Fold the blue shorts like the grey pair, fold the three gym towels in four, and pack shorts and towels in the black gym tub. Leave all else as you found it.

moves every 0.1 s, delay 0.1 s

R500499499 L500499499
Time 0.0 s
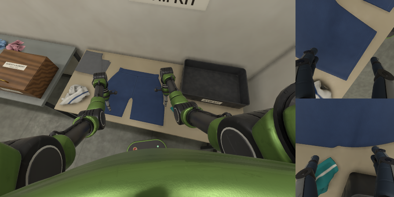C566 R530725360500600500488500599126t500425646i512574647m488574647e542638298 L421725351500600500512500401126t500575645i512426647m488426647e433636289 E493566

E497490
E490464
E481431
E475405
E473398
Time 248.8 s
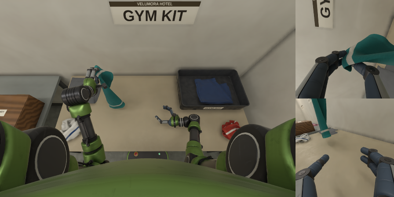C564 R523719324426526562564500577078t500452646i512547647m488547647e552654237 L428637353500518598500598482000t500509644i512496646m488495647e447654229 E500564

hold
hold
hold
hold
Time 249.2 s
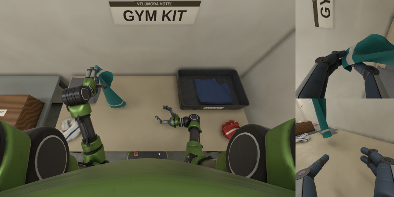C564 R523719324426526562564500577078t500452646i512547647m488547647e552654237 L428637353500518598500598482000t500509644i512496646m488495647e447654229 E500564

hold
hold
hold
hold
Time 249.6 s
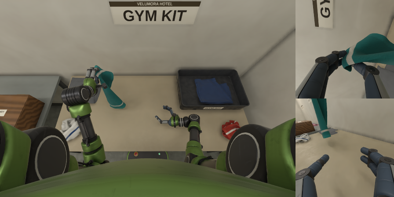C564 R523719324426526562564500577078t500452646i512547647m488547647e552654237 L428637353500518598500598482000t500509644i512496646m488495647e447654229 E500564

hold
hold
hold
hold
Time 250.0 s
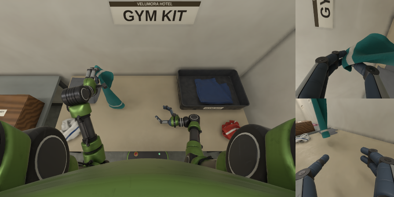C564 R523719324426526562564500577078t500452646i512547647m488547647e552654237 L428637353500518598500598482000t500509644i512496646m488495647e447654229 E500564

hold
hold
hold
hold
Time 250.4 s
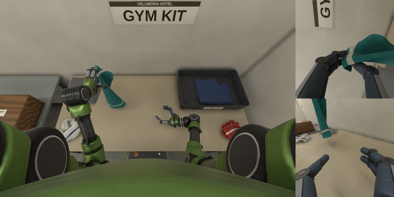C564 R523719324426526562564500577078t500452646i512547647m488547647e552654237 L428637353500518598500598482000t500509644i512496646m488495647e447654229 E500564

hold
hold
hold
hold
